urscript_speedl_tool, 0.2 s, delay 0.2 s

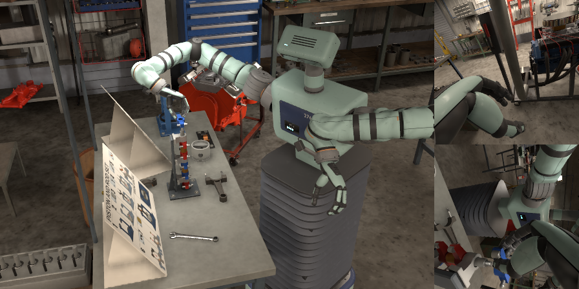R -150 759 1412, 20 82 -53, 96 -5 28, 9, tips 13 26 104, 20 47 105, 6 49 104. L 259 738 873, -36 88 -31, -66 -1 75, 38, tips 13 -14 105, 20 -65 105, 5 -64 106. Base. Camera 1074, -1 53 85, 100 2 0

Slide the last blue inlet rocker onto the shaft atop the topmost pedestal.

speedl(in_tool([0.018, -0.001, 0.021, 0.00, 0.00, 0.00]), a=5) # right
rq_move(255) # right
set_thumb([0.000, 0.000, 0.000]) # right
set_index([0.006, 0.004, 0.003]) # right
set_middle([-0.001, -0.006, -0.006]) # right
speedl(in_tool([0.000, 0.000, 0.000, 0.00, 0.00, 0.00]), a=5) # left
rq_move(135) # left
set_thumb([0.000, 0.000, 0.000]) # left
set_index([0.000, 0.000, 0.000]) # left
set_middle([0.000, 0.000, 0.000]) # left
set_base([0.000, 0.000, 0.00])
